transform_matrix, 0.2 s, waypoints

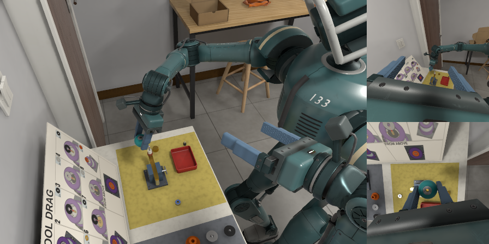R 535 -157 158, 33 6 -94, 21 -98 1, 43. L 368 173 461, 42 -90 -11, -86 -35 -38, 110. Base. Camera 577 486 841, -19 -69 -69, -96 29 -2
right matrix: 0.922 0.207 0.328 0.535 0.197 -0.978 0.065 -0.157 0.334 0.005 -0.942 0.158; gripper: 0.043
left matrix: -0.301 -0.855 0.421 0.368 -0.258 -0.352 -0.900 0.173 0.918 -0.380 -0.115 0.461; gripper: 0.110
base: 0.000 0.000 0.000

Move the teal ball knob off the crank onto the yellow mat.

right matrix: 0.900 0.283 0.332 0.563 0.267 -0.959 0.096 -0.130 0.346 0.003 -0.938 0.127; gripper: 0.038
